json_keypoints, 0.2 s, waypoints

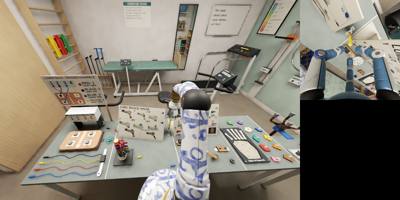R 568 -129 255, 1 0 -100, 26 -97 0, 32, tips 0 -24 146, 21 12 146, -21 12 146. Base. Camera 25 138 852, 78 -12 -61, -15 -99 0
{"arm": {"points": [566.6, -128.4, 375.1, 560.9, -103.4, 255.0, 574.4, -153.7, 255.2], "thumb": [0.0, -23.9, 146.3], "index": [20.9, 12.3, 146.0], "middle": [-20.8, 11.8, 146.2]}, "base": [0.0, 0.0, 0.000]}

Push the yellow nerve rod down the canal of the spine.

{"arm": {"points": [571.4, -124.3, 345.1, 566.8, -99.9, 225.0, 579.9, -148.7, 225.2], "thumb": [0.0, -23.3, 146.4], "index": [20.4, 12.0, 146.4], "middle": [-20.6, 12.0, 146.9]}, "base": [0.0, -0.3, 0.000]}
